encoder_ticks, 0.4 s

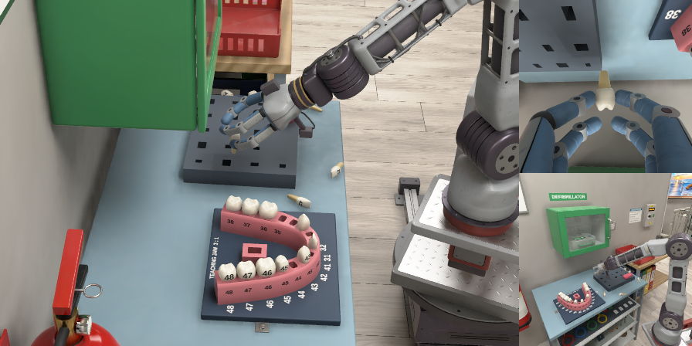R joints 44 1 122 -77 22 1, 660 -461 146, 26 -77 -59, 94 34 -2, 21, tips 18 -18 146, 18 19 146, -18 15 145, -18 -13 145. Torso joints 166. Base. Camera 1925 143 1100, -73 -32 -60, -41 91 3
2550,2064,3439,1177,2299,2055,21,18,-18,146,18,19,146,-18,15,145,-18,-13,145,166,0,0,2048

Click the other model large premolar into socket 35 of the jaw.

2335,2093,3340,1361,2596,2088,6,18,-15,145,18,15,145,-18,14,145,-18,-14,146,166,0,0,2048
